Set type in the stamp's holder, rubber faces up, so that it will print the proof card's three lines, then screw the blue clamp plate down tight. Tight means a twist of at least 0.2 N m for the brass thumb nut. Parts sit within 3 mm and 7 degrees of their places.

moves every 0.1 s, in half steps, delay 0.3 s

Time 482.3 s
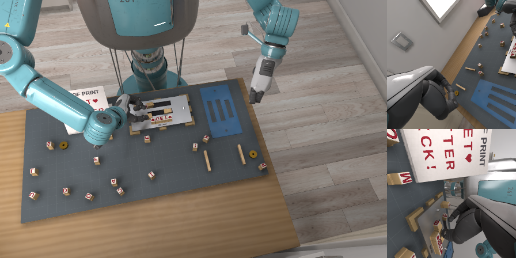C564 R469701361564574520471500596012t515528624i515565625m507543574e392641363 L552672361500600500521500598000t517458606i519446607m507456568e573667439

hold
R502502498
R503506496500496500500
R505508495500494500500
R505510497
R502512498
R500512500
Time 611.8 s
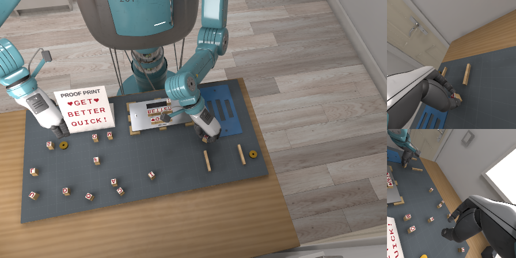C564 R420672331500600500562500421010t515529625i515564625m507543574e353652392 L520707342500600500413500550004t515467625i516440626m507456574e525679420

L495458503500510500500t501491497i501509497m500500497
L491468509502528500500i501508498m500500497
L486480514502548500500t501492498m500500497e538508518
L481492519502564502500m500500497e550512529
L476500523504576503500t501493498m500500497e562510535
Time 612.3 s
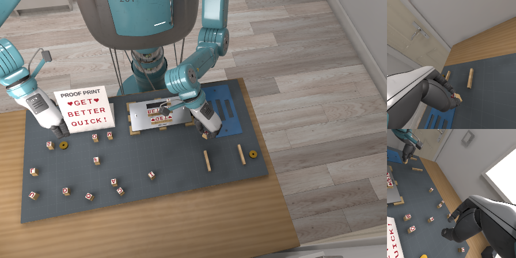C564 R420672331500600500562500421010t515529625i515564625m507543574e353652392 L519698342500600500416500554003t515467624i516442625m507456569e525678418

L474500525504580503500t501494499i501507498m500500497e577498527
L474500525504582503500t501495499i501505498m500500499e577492523
L474500525504580503500t500496499i500504499m500500501e566490522
L472502524504580503500t500496499i500503499m500500503
L473500522504582501500t500497499m500500504
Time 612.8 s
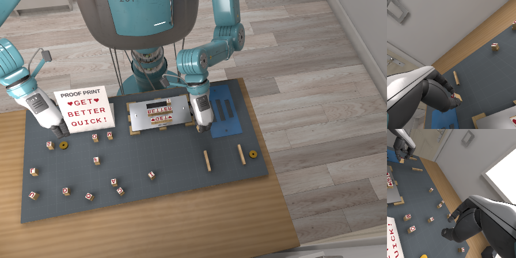C564 R420672331501600500562500421010t515529625i515564625m507543574e353652392 L513697348500600502464498593004t515467625i516441626m507456565e539679424

L475500523504582501500
L475500523504580501500m499500503
L474500525504580501500t501496499
L474500525504582501500t501494499i501505499
L475500523502582500500i501506498m500500499
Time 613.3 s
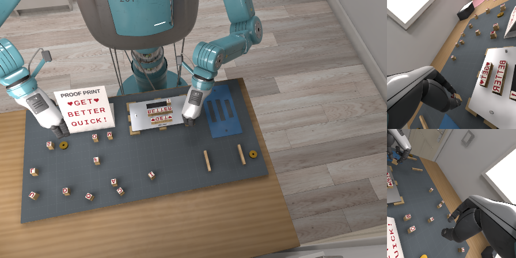C564 R420672331500600500562500421010t515529625i515564625m507543574e353652392 L507697354503600505536494593004t515468625i516441626m507456569e553676428

L473500522502580500500m500500497
L472500524502580498500t500495499
L472500524502580498500t500496499i500504499m500500499
L475500523502580498500
L474500525502580498500i500503499m500500501
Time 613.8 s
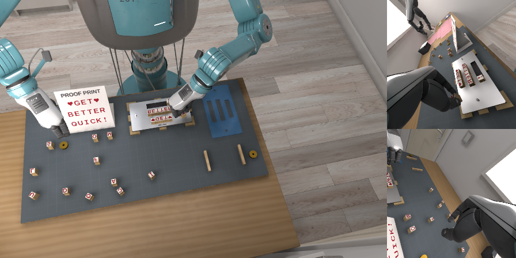C564 R420672331500600500562500421010t515529625i515564625m507543574e353652392 L500697361507600503589492545004t515467625i516442626m506456569e559669423

L472500524500582498500t500497499m500500502
L474500525500582498500
L474500525501580496500
L474500527498580498500t501495499i501505499
L474500527498580498500t501493498i501507498m500500499e472464458
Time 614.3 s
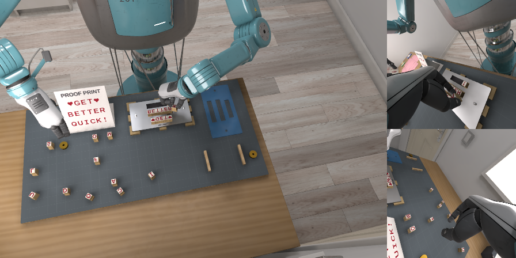C564 R420672331500600500562500421010t515529625i515564625m507543574e353652392 L493697367510599497596490473004t515468625i516441626m506456569e554664413

L474498525498580498500t501492498m500500497e481444449
L476500523498576498500t501493498e483434449
L479506521498570500500t501494498i501506498e480438457
L484514516500554500500m500500499e480456469
L490522511500532500500e484484486
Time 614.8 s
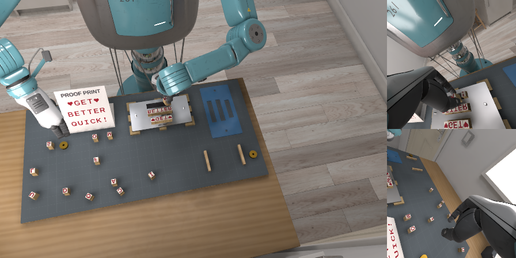C564 R420672331500600500562500421010t515529625i515564625m507543574e353652392 L486697373507599489553487416003t515467625i516441626m506456568e546655401

L497522506500514500500t500492498i501507498m500500499
L500516502t501490497i502510497m500500498
L500510500500502500500t501489497m500500497
hold
Lt501490498m500499498
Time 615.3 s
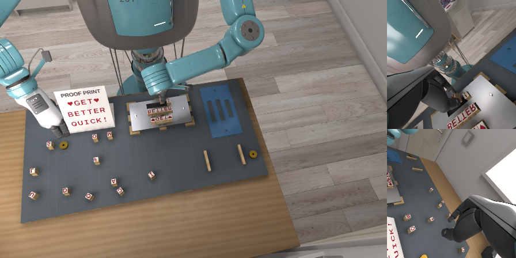C564 R420672331500600500562500421010t515529625i515564625m507543574e353652392 L483701376503599487521486403003t515467624i516442626m506456567e542647395

hold
hold
Lt501493498i500508498
Lt501494498i500506498m500501500
Lt501496499i500505499m500501502
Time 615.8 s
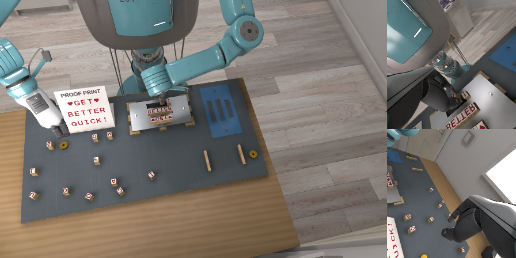C564 R420672331500600500562500421010t515529625i515564625m507543574e353652392 L483702376503599487521486403004t515467625i517442626m506455563e542647395

Lt501497499i501504498m500501503
L500500500500498500500i501503499m500501504
L502500498496492501500t500498499m500501504
L507502495492488503500t500495499i500505499m500500504
L508504497488490500500t501491498i501509497m500500501
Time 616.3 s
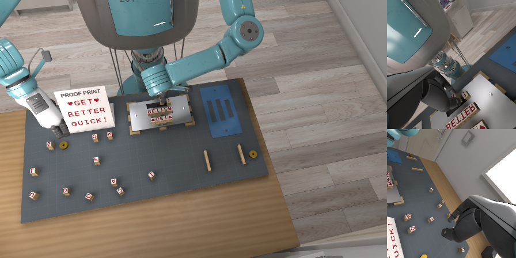C564 R420672331500600500562500421010t515529625i515564625m507543574e353652392 L483702376503599487521486403004t515468625i516441626m506456566e542647395

L506506503488496498500t501489497i501510496m500499498
L503508505490500499500t501491498i502509497m500500497
L501508504494500499500t501492498i501508498m500500497
L501506504500500500500t501490497i501509497m500500497
L501504504506500501500t501491497i501509497m500500497
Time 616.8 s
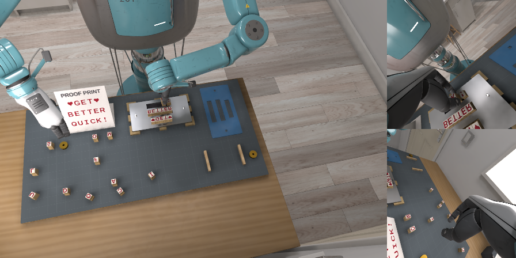C564 R420672331500600500562500421010t515529625i515564625m507543574e353652392 L484703376504598479527478406003t515467624i516442625m506456568e546648396

L502504500516500504500t500493498i501508498m500499498
L501504494523500505500i501507498
L501506492523500505500t501493498
L503506492520500505500
L505506495512500502500t501494499i501506498m500500501
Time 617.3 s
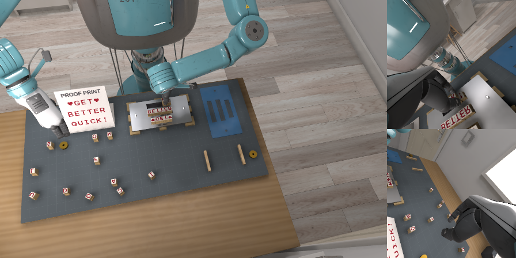C564 R420672331500600500562500421010t515529625i515564625m507543574e353652392 L485704376502599484527484405004t515467624i516442626m507455564e546649397

L503506496i501505498m500501502
L502504498
L500500498500500500500
L500500500m500500501
L500500500t501493498i501507498
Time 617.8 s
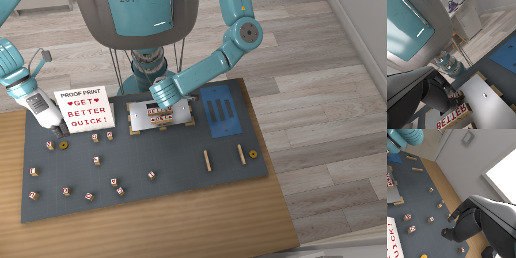C564 R420672331500600500562500421010t515529625i515564625m507543574e353652392 L485706376500600496528497404004t515467625i516442626m507456565e542650396

Lm500499500
Lt501496499i501504499m500500499
Lt500499500i500501500
L500500502t500501500i500499500m500501500
Lt500502500i500498500
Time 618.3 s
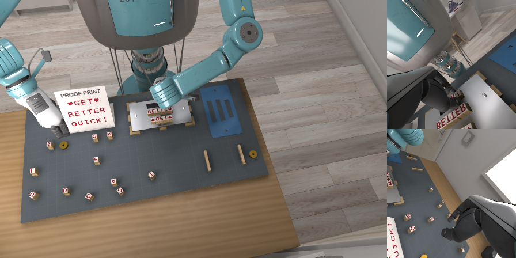C564 R420672331500600500562500421010t515529625i515564625m507543574e353652392 L485706375500600497528497404004t515467625i516441626m507456566e542650396

Lt500502500i500498500
L500500500t500503500i499497500
Lt500503500i499496500m500500501
Lm500500502
hold
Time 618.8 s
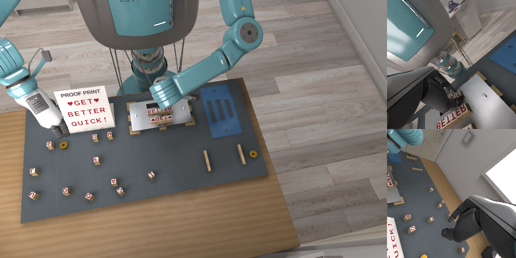C564 R420672331500600500562500421010t515529625i515564625m507543574e353652392 L485706376500600497528497404007t515470625i516439626m507456566e542650396

Lm500500502
Lm500500502
L500500500m500500502
L500500502
R500498500 Lt501502500
L500498500t500501500
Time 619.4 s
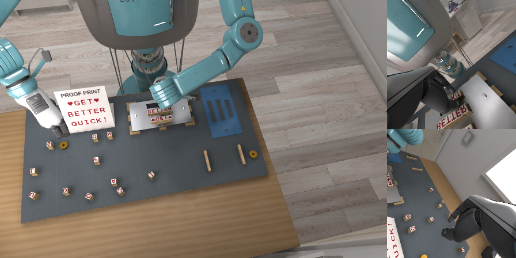C564 R420672331500600500562500421010t515529625i515564625m507543574e353652392 L485706376500600497528497404010t515471625i515435626m507457568e542650396

R500496500 L500496500m500500501
R505500497 L500492500
R514512488 L500488498t500499500m500500502
R528526474500498500500 L503476496m499500502
R545538456 L503460496m499500502
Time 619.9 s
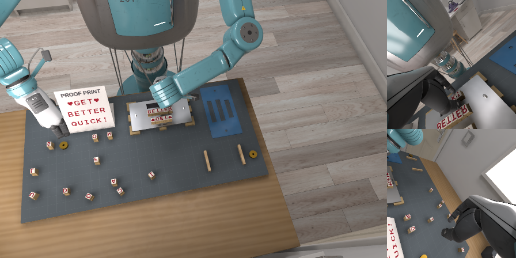C564 R420672331500600500562500421010t515529625i515564625m507543574e353652392 L485705376500600496528497404012t515472625i515435626m507457570e542650396

R559546444500496500500 L508452497500490500500m500500502
R567550439 L523454495500474500500m500500502
R570550437498496500500 L540462492502454500500e562486519
R570550435498496500500 L556470488502436500500e582490536
R570552435498496502500 L567476485502424500500e592494550
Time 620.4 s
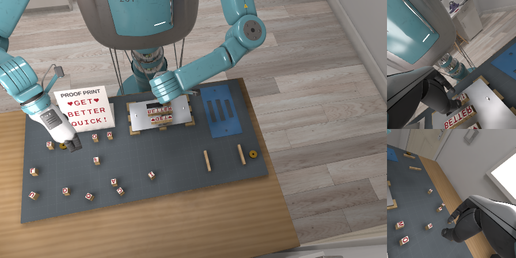C564 R429679323501600501563500422010t515529625i515564625m507543574e363656385 L486698375500600496530496405011t515472625i515435626m506457572e544647395

R570552435 L571478484502418502500e592494560
R565550441498498500500 L573476484500418502500
R552548449498496500500 L573474484500418500500
R537540465 L571476484502418500500
R519526481 L571476484502418502500
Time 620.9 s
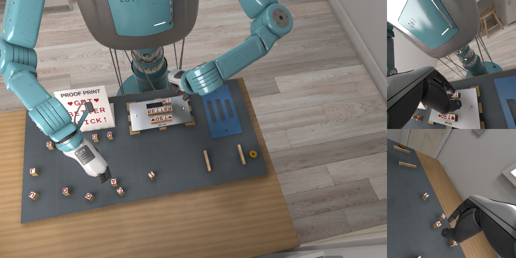C564 R447693306500600501566501425010t515529625i515564625m507543574e384659375 L500689372502600498578497437011t515472625i515435626m506457574e565644405

R507516493 L571476486500418502500
L571476486500418500500
L571476484500418500500
L571476484500418502500
L571476484500418502500e534464561
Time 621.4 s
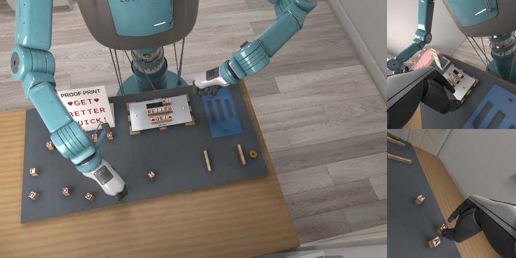C564 R456702298500600500567501426010t515529625i515564625m507543574e396658372 L520683368502600499600498507011t515472625i515435626m506457574e583640424

L571476486500418502500
L571476486500420502500
L569478486498422502500
L559480486498432500500
L542486490500450500500
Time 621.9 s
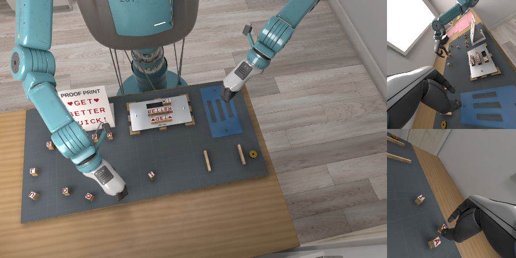C564 R456702298500600500567500426010t515529625i515564625m507543574e396659372 L538676364501600501568499573011t515472625i515435626m506457574e593632441

L523492495500470500500
L510496497
hold
L500500500
hold
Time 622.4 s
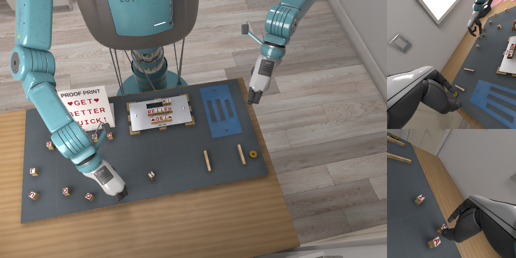C564 R456702298500600500567500426010t515529625i515564625m507543574e396659372 L551672361500600500522500598011t515472625i515435626m506457574e595629447

hold
R499500496
R497502493
R499506496500502498500
R500510498
R500516500500500500500
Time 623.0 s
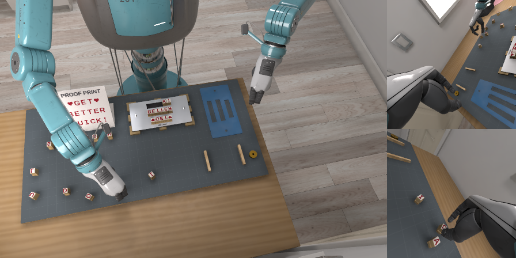C564 R455702297500600500567500426010t515529625i515564625m507543574e396659372 L552672361500600500521500598011t515472625i515435626m506457574e595629447

R500520500
R500518500
R500512500
R500506500
hold
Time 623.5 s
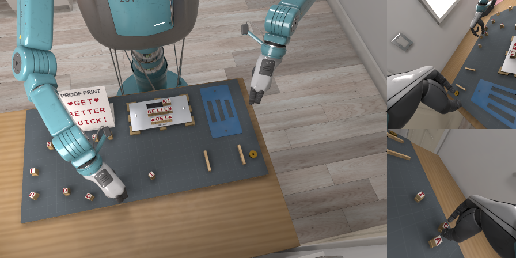C564 R455706297500600500566500425010t515529625i515564625m507543574e397659372 L552672361500600500521500598011t515472625i515435626m506457574e595629447

hold
Rt500504500i500498500
Rt500506500i501495500
Rt500506500
Rt500504500i501495500
Rt500505498i500496498
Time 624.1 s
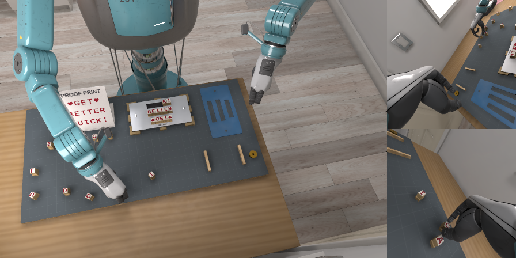C564 R455707297500600500567500425008t516530625i515564625m507543574e397660373 L552672361500600500521500598011t515472625i515435626m506457574e595629447

Rt501510497i501491497m500500497
Rt501513496i502489496
R500494500t501513496i502488496m500500497
R500482500i502488496m500500497
R500468500t501513496m500500497
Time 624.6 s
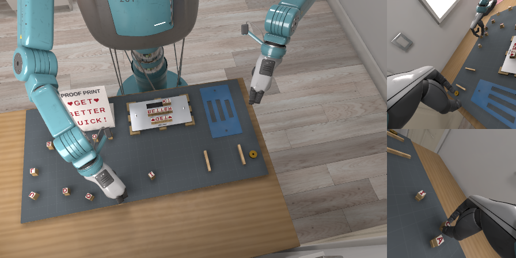C564 R455707297500600500566500425002t516534625i516560625m507544573e397660373 L552672361500600500521500598011t515472625i515435626m506457574e595629447

R501458504500496500500m500500497
R507462519500482500500
R513472536502464502500m500500497
R520486559504442503500
R525494576504426503500
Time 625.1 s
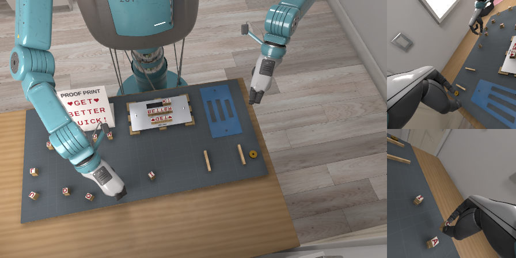C564 R455700298500600500568500427002t516535624i516560625m507544568e396658372 L552672361500600500521500598011t515472625i515435626m506457574e595629447

R528500585501418504500m500500497
R530500587501414504500
R530500589503414505500
R530500589501414504500m500501499
R530500589501414504500
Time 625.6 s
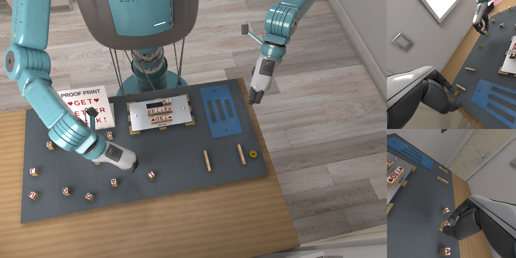C564 R461697315497600500597503477002t516535624i516560625m507544565e393658372 L552672361500600500521500598011t515472625i515435626m506457574e595629447

R530500589501414506500
R530500589499414506500
R530500589499414504500
R530500589499414504500
R530500589497414504500e540478488
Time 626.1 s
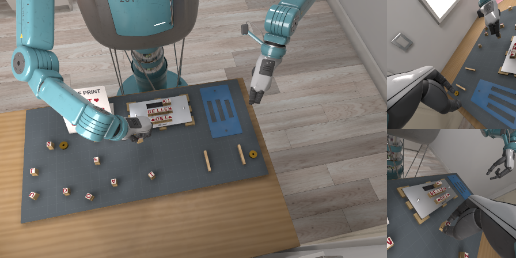C564 R469697338494600495585508552002t515535624i516560625m507545563e399657370 L552672361500600500521500598011t515472625i515435626m506457574e595629447

R530500589495414503500e536458477
R526502587498416502500e540452477
R525504580498422502500e545458484
R522508572498432502500e547474495
R515516551498452502500e536494503
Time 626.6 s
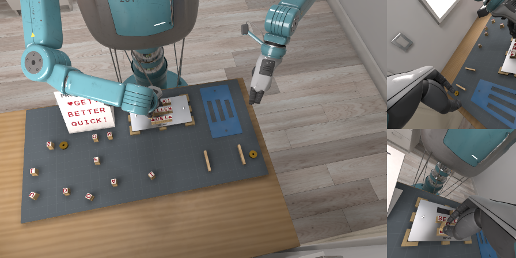C564 R476697362497599488523513596002t515535624i516560625m507545563e409652368 L552672361500600500521500598011t515472625i515435626m506457574e595629447

R508522527500474500500
R503520510502490500500
R502516502
hold
hold
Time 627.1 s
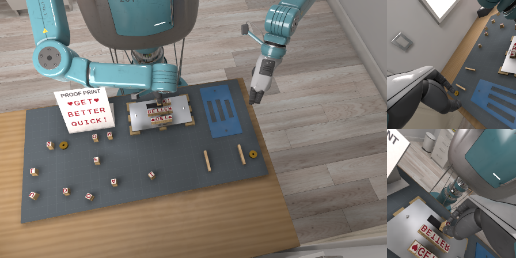C564 R480701375503599486479514597002t515535624i516560625m507545563e419647367 L552672361500600500521500598011t515472625i515435626m506457574e595629447

hold
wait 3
R502502498504504501500
R504506499506506501500
R504506501
R504506503502502500500
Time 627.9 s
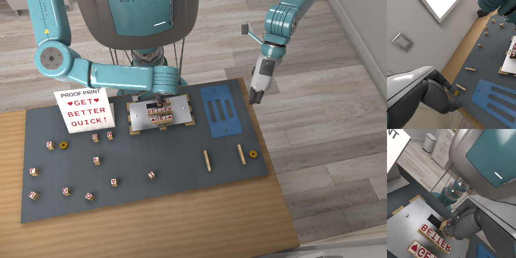C564 R481702375502599487479514597002t515535624i516560625m507545563e420648367 L552672361500600500521500598011t515472625i515435626m506457574e595629447

R501504504504502501500
R500504502508500503500
R501504496512500504500t502513496
R503506494516500502500
R505506497514500502500
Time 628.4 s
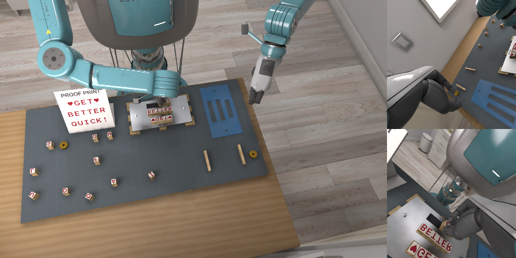C564 R482703376501600490482510598002t515535624i516560625m507545563e421649368 L552672361500600500521500598011t515472625i515435626m506457574e595629447

R505508497510500501500
R503506496506500501500
R502504498
hold
R500502500
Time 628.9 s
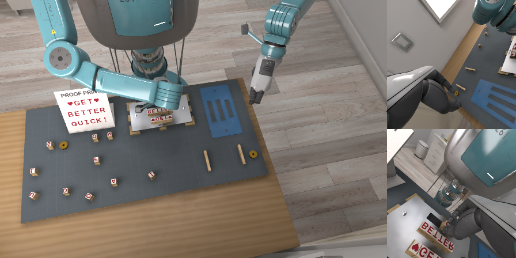C564 R482705375499600502482498598002t516535625i516560625m507545563e424650369 L552672361500600500521500598011t515472625i515435626m506457574e595629447

hold
hold
Rt502510497i501490497
Rt500504499i500496499
Rt500499500i500501500
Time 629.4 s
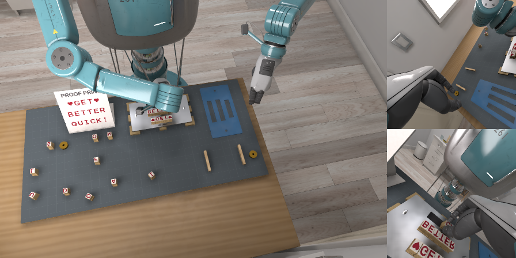C564 R482706375499600503482497598002t516535625i516560625m507545563e425650370 L552672361500600500521500598011t515472625i515435626m506457574e595629447

R500500502t500499500i500501500
Rt500498500i500502500
Rt500498500i500502500
R500500500t500497500i500503500
Ri500502500
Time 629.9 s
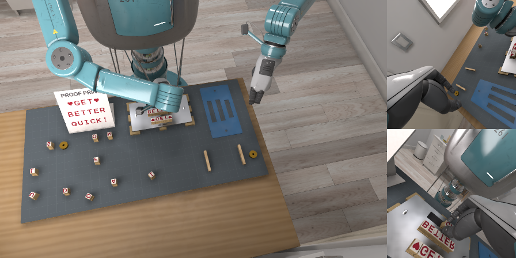C564 R482705375499600503482497598005t516533625i516561625m507545563e425650370 L552672361500600500521500598011t515472625i515435626m506457574e595629447

Rt500497500m500499505
hold
Rt500497500m500500502
Rm500500502
R500500500t500497500
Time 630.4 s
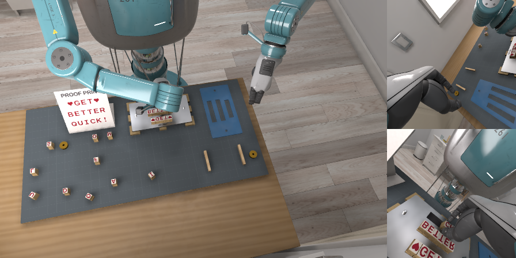C564 R482705375499600503482497598009t516531625i516564625m507544564e425650370 L552672361500600500521500598011t515472625i515435626m506457574e595629447

hold
R500500500 L500498500
R500498500 L500496500
R500496500 L498496498
R500490498 L487504490500494502500
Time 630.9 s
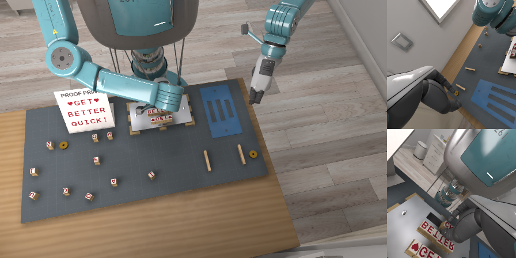C564 R482705375499600503482497598010t516529624i516565625m507544568e425650370 L552672361500600500521500598011t515472625i515435626m506457574e595629447

R501484496e501482490 L473514480502488502500
R499468496t499500500e496468483 L447526464501480506500
R496454497502504500500t500501500m500500502e490468482 L423532446501472508500
R485452492502518500500i499500500 L406536436501466508500
R471460480500536500500t500501500 L401536431499462508500
